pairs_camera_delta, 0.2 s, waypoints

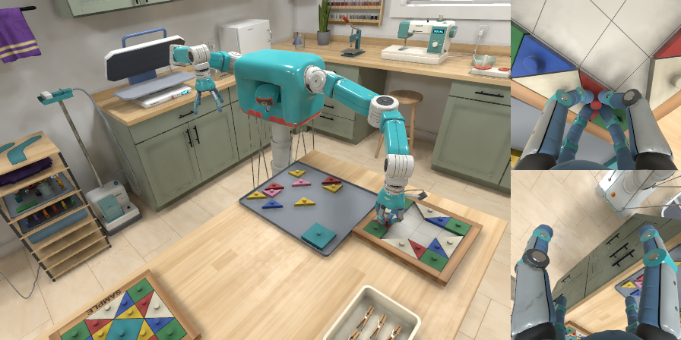R -199 -276 1280, 10 82 56, 72 33 -61, 126, tips 0 -73 123, 72 0 123, 0 72 123, -72 0 123. L 436 165 987, 8 83 56, 57 42 -71, 14, tips 0 13 122, 13 0 122, 0 -14 122, -14 0 123. Base. Camera 766, -10 -82 -56

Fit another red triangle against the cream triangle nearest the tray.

R: position x=+0 y=+0 z=+0 | L: position x=+0 y=-10 z=-6 grip=+6 thumb thumb_x=+0 thumb_y=+3 thumb_z=+0 index index_x=+3 index_y=+0 index_z=+0 middle middle_x=+0 middle_y=-4 middle_z=+0 ring ring_x=-4 ring_y=+0 ring_z=+0
